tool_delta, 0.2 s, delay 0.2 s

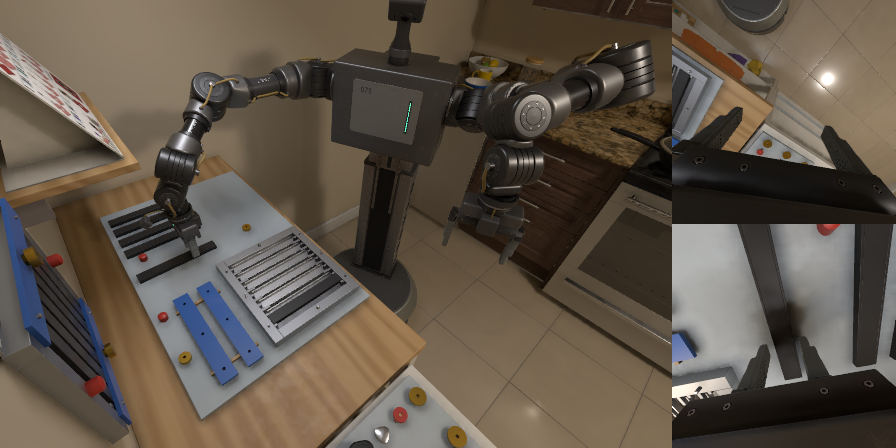R -398 727 693, 0 100 1, -65 0 76, 41. L 320 502 502, 0 100 0, 91 0 -41, 110. Base. Camera 1621, 3 66 75, 100 -4 0

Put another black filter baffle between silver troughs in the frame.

R501500514 B500500500
